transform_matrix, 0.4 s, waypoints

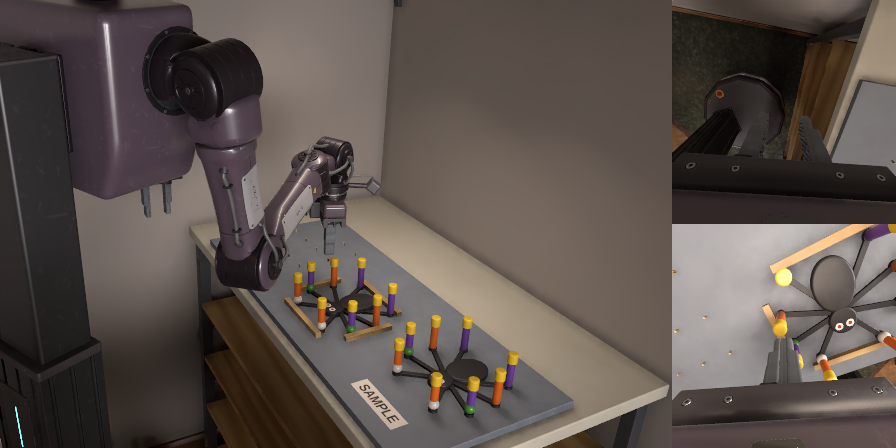R 468 -147 113, 0 0 -100, -71 -71 0, 0. L 335 241 136, 0 0 -100, 93 -36 0, 34. Base. Camera -591 -898 745, 75 52 -40, 59 -81 4
right matrix: 0.708 -0.706 -0.001 0.468 -0.706 -0.708 0.001 -0.147 -0.002 0.000 -1.000 0.113; gripper: 0.000
left matrix: 0.361 0.933 0.001 0.335 0.933 -0.361 0.001 0.241 0.002 0.000 -1.000 0.136; gripper: 0.034
base: 0.000 0.000 0.000

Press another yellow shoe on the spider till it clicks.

right matrix: 0.707 -0.707 0.004 0.431 -0.707 -0.707 -0.001 -0.130 0.004 -0.002 -1.000 0.103
left matrix: 0.360 0.933 0.002 0.332 0.933 -0.360 0.002 0.241 0.003 0.002 -1.000 0.136
base: 0.000 0.000 0.001
